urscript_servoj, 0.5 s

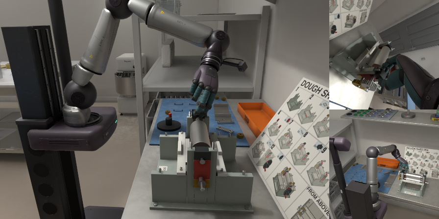R joints -13 29 -21 84 -33 85 81, 487 -138 179, -40 -6 -91, 6 -100 4, 20, tips 16 30 124, 24 66 125, 6 65 125, -10 43 56, -22 42 51. Torso joints 575. Base. Camera 450 -843 439, -9 94 -34, 100 8 -2
servoj([-0.2276, 0.5072, -0.3608, 1.4656, -0.5754, 1.4832, 1.4061])
rq_move(201)
set_thumb([0.016, 0.030, 0.124])
set_index([0.024, 0.066, 0.125])
set_middle([0.006, 0.065, 0.125])
set_ring([-0.010, 0.043, 0.056])
set_little([-0.022, 0.042, 0.051])
set_torso([0.575])
set_base([0.000, 0.000, 0.0000])

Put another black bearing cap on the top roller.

servoj([-0.2235, 0.5077, -0.3623, 1.4679, -0.5760, 1.4770, 1.4037])
rq_move(240)
set_thumb([0.016, 0.043, 0.120])
set_index([0.023, 0.060, 0.124])
set_middle([0.006, 0.059, 0.123])
set_ring([-0.010, 0.043, 0.055])
set_little([-0.021, 0.041, 0.052])
set_base([0.000, 0.000, 0.0001])
